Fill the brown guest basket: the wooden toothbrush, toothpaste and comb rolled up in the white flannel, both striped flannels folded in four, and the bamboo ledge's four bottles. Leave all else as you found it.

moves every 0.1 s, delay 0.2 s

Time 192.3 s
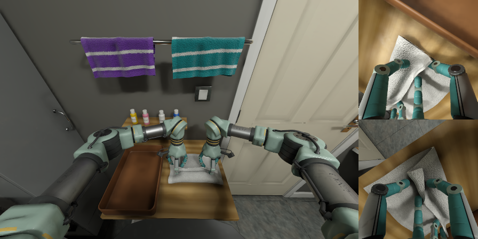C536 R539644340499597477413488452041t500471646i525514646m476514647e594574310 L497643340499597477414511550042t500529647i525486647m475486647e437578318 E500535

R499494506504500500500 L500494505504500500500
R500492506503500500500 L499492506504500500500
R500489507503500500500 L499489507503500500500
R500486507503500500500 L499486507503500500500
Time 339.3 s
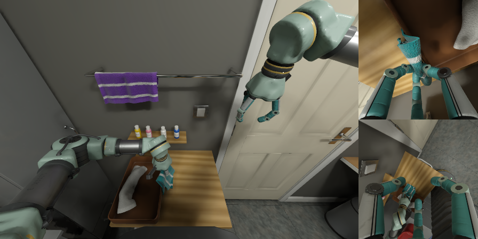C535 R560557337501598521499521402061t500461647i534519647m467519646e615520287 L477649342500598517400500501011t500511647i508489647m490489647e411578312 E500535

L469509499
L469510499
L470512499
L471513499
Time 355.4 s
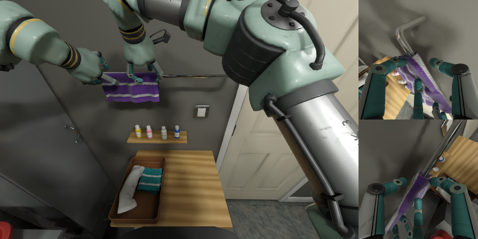C535 R471531365501582557500557418056t500464647i531518647m469518646e531503301 L430532365501554584500416554056t500536647i531482647m469482647e375522276 E500535

hold
hold
hold
L501498498
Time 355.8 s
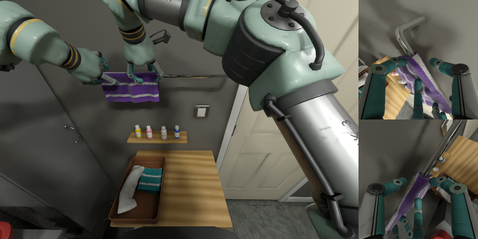C535 R471531365501582557500557418056t500464647i531518647m469518646e531503301 L430532365501553585500415553056t500536647i531482647m469482647e375522276 E500535

hold
hold
Rt500506500i495497500m504498500 Lt500494500i496503500m504503500
hold
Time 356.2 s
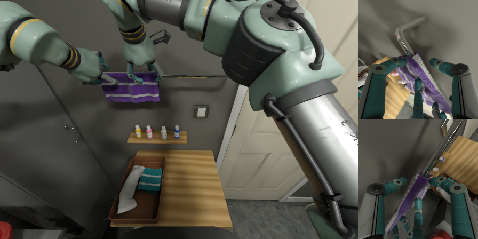C535 R471531365501582557500557418056t500464647i531518647m469518646e531503301 L429532365501553585500415553056t500536647i531482647m469482647e375522276 E500535

Rt500506500i495497500m504498500 Lt500494500i496503500m504503500
Rt500506500i495497500m504498500 Lt500494500i495502500m504502500
Rt500506500i495497500m504498500 Lt500494500i495502500m504502500
Rt500506500i495497500m504498500 Lt500494500i495502500m504502500
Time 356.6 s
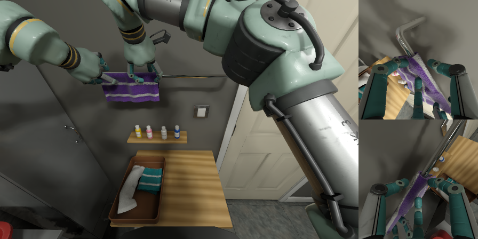C535 R471531365501582557500557418046t500470647i527515647m472516646e531503301 L429532365501553585500415553046t500530647i527484647m472484647e375522276 E500535

Rt500506500i495497500m504498500 Lt500494500i496503500m504503500
Rt500506500i495497500m504498500 Lt500494500i496503500m504503500
Rt500506499i495497499m504497500 Lt500494500i495503500m505503500
Rt500507499i495497499m504497500 Lt500493499i495503500m505503500
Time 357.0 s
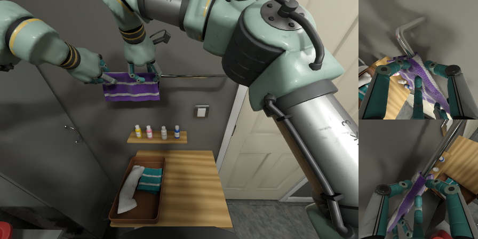C535 R471531365501582557500557418035t500476647i522513647m476514646e531503301 L429532365501553585500415553036t500524647i523486647m476486647e375522276 E500535

Rt500502499i495496499m504497500 Lt500497499i495504500m505503500
Rm504497500 Li495504499m505504499
Ri496496500m505497500 Li494505499m506504499
Ri496496500m505497500 Li494505499m506505499
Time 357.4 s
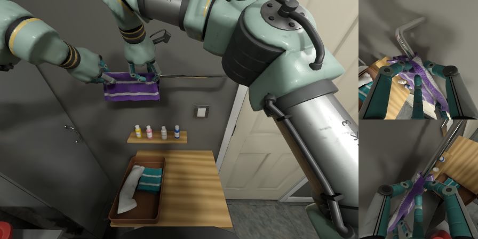C535 R471531365501582557499557418028t500478648i517511647m480512647e531503301 L429532365501553585500415553029t500522648i518488648m480488648e375522276 E500535

Ri495496500m506496500 Li494505499m506504499
Ri494495499m506496499 Li494506499m506505499
Ri493494499m507495499 Li494506498m503503498
Ri497496498m505497498 Li494506498
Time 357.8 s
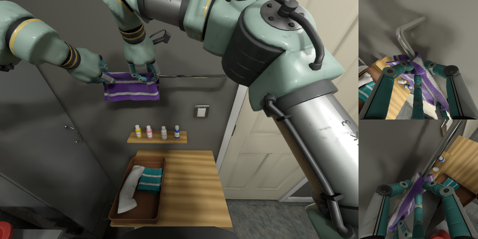C535 R471531365501582557499557418025t500476648i514510648m483510648e531503301 L429532365501553585500415553025t500523648i514489648m483489648e375522276 E500535

Rt500508497i492493495m510494495 Lt500493497i496505497m506505497
Rt500512495i487491492m515491492 Lt500490496i492508495m511507495
Rt500515494i484489490m517490490 Lt500486494i488511492m515510492
Ri485489491 Lt500485494i488512492m516511492
hold
